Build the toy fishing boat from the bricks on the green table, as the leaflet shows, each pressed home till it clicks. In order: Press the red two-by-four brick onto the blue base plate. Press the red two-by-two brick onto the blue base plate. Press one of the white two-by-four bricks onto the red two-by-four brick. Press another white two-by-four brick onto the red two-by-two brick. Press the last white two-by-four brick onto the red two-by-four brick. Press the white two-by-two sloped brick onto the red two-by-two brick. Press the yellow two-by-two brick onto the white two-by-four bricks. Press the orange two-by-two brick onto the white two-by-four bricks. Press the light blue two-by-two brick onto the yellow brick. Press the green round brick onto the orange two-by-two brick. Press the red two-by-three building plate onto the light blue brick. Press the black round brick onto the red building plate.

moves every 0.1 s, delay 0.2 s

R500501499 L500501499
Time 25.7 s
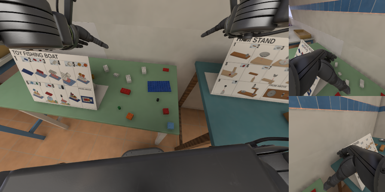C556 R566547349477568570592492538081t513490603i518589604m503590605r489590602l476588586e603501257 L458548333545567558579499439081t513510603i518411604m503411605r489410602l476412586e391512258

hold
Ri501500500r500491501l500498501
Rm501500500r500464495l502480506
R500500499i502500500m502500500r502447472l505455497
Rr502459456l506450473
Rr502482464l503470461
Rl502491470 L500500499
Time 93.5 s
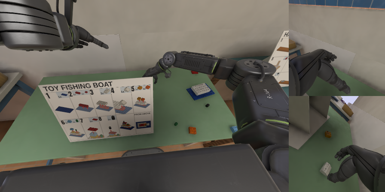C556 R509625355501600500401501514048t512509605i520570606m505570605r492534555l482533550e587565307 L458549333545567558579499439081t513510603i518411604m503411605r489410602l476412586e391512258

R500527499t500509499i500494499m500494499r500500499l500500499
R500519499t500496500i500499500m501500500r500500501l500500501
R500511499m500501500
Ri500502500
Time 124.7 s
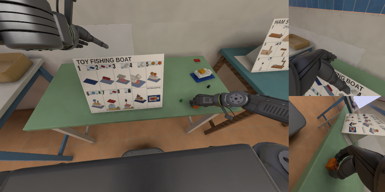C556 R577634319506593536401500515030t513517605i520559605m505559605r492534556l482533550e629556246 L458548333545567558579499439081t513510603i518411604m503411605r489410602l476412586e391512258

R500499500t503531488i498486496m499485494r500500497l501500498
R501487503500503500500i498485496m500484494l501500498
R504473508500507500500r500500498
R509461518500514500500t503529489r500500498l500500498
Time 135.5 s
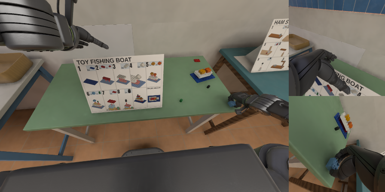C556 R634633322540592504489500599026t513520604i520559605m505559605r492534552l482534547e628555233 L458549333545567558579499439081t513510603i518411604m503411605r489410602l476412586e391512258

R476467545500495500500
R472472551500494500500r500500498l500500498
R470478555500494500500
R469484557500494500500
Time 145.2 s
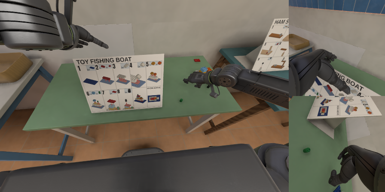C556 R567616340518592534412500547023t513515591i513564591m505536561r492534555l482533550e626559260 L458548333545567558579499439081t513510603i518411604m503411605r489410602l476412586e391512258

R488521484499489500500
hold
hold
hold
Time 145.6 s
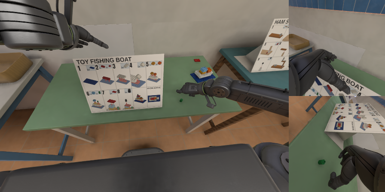C556 R559625331511593536404500529030t513510591i513569591m505537562r492533556l482533550e626561260 L458548333545567558579499439081t513510603i518411604m503411605r489410602l476412586e391512258

hold
hold
R498508498t501505500i501495501
R498516497500499500500
R498526497i500495500
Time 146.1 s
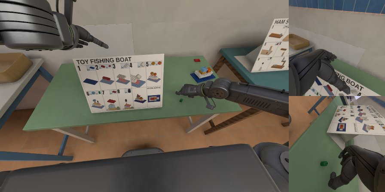C556 R558626330510593536404500527030t513510591i513569591m505537562r492533556l482533550e626561260 L458548333545567558579499439081t513510603i518411604m503411605r489410602l476412586e391512258

R498531497t500503500i500495500e496505512
R499528498i500495500e496504511
R499521499t500502500e498503507
R500512499t500502500i500499500
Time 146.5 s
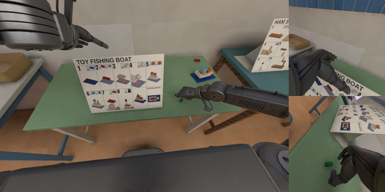C556 R558632329510593536403500526022t513515591i514562592m505537562r492533556l482533550e625562262 L458548333545567558579499439081t513510603i518411604m503411605r489410602l476412586e391512258

Rt501503500
Rt500500499i500498499r500500499
Rt500503499i501495498m500500498r500500498l500500499
Rt500501500i500501500m500499500r500501500l500500501
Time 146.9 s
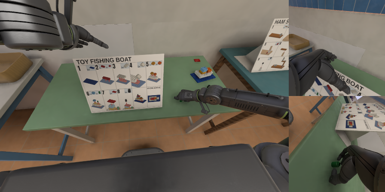C556 R558637329510593536403500526017t514518591i514559592m505537562r492533556l482533550e625563264 L458548333545567558579499439081t513510603i518411604m503411605r489410602l476412586e391512258

Rm500500501r500500501l500500501
Rt500501500i500498501m500500501r500500501
Rt501504500
Rt501505500i501495500
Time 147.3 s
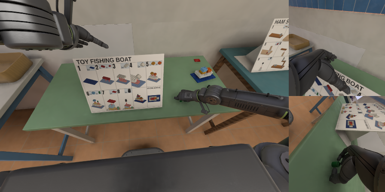C556 R558637329510593536403500526015t514520590i514559591m505536562r492534555l482533550e625563264 L458548333545567558579499439081t513510603i518411604m503411605r489410602l476412586e391512258

Ri501495500
Ri500495500
Rt500502500i500495500
Rt500502500i501495500
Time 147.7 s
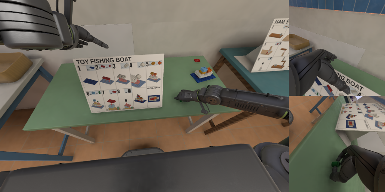C556 R558637329510593536403500526008t515524590i515553592m505536562r492534556l482533550e625563264 L458548333545567558579499439081t513510603i518411604m503411605r489410602l476412586e391512258

Rt500500499i501498499l500500499
Rt500504498i501496497m500500498r500500498l501500498
Rt501507496i501493495m500500497
R500499500r500500497l501500498
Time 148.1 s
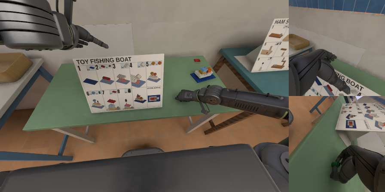C556 R558637329510593536403500526006t515525591i516550592m505536562r492534556l482533550e625563264 L458548333545567558579499439081t513510603i518411604m503411605r489410602l476412586e391512258

R503487503500501500500t501508497i501492497m500500497l501500498
R508474508500503500500r500500498
R519464517500506501500m500500497r500500498l500500498
R529462527500508501500r500500498l500500498
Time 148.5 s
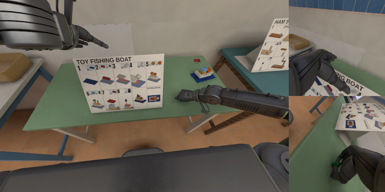C556 R558637329510593536403500526005t515526590i515549591m505536559r492534553l483533548e625563264 L458548333545567558579499439081t513510603i518411604m503411605r489410602l476412586e391512258

R539465535500509500500
R544470541500510500500m500500498r500500498l500500498
R547476544500510500500
R549481545500511500500
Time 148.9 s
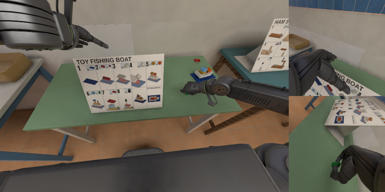C556 R566625337512593535406500533005t515526590i515549592m505536556r492533551l482533545e626560261 L458548333545567558579499439081t513510603i518411604m503411605r489410602l476412586e391512258

R550485546500511500500m500501498r500501498l500501499
R551488547500511500500
R551492547501511499500
R551494547501511499500
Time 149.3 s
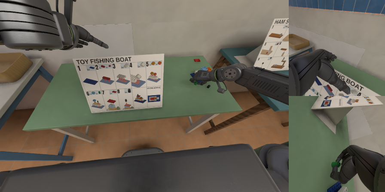C556 R581619351516593533410500543005t515526590i515549592m505537554r492534549l482533544e625559263 L458548333545567558579499439081t513510603i518411604m503411605r489410602l476412586e391512258

R551496547501510499500e487502531
R552497547501511499500r500501499l500501499e484503536
R552497548501511499500e480503538
R551497547501511499500
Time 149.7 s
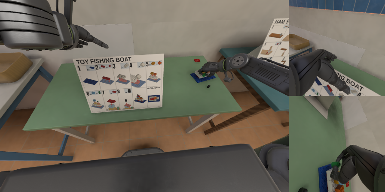C556 R597616366519593530415500553005t515526590i515549592m505538553r492534548l482534543e622560271 L458548333545567558579499439081t513510603i518411604m503411605r489410602l476412586e391512258

R544496541501509499500
R534497532501507499500
R521498519500505499500
R511500509
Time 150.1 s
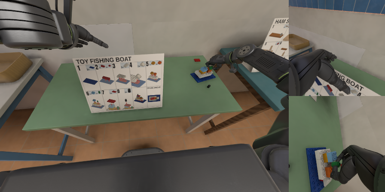C556 R613614380522593528422499562005t515526590i515549592m505538553r492535547l482535542e615561283 L458548333545567559579499439081t513510603i518411604m503411605r489410602l476412586e391511258

hold
hold
hold
R500500500501500499500
